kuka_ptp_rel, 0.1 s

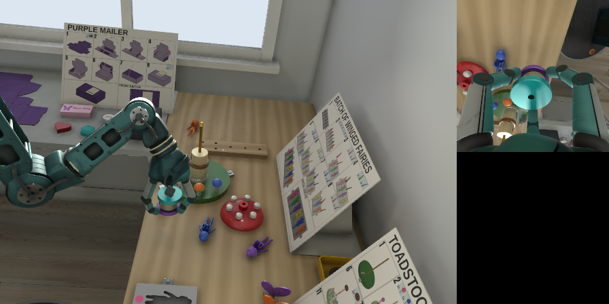R joints -9 7 118 -29 -95 -142, 446 3 112, 1 0 -100, -78 63 -1, 50, tips 0 -32 152, 30 17 152, -29 17 152. Torso joints 680. Base. Camera 313 -700 785, 29 76 -58, 95 -29 10

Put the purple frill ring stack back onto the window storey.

PTP_REL {A1 -1.99, A2 3.02, A3 -0.57, A4 -1.26, A5 -2.87, A6 0.07}
GRIP(35.5)
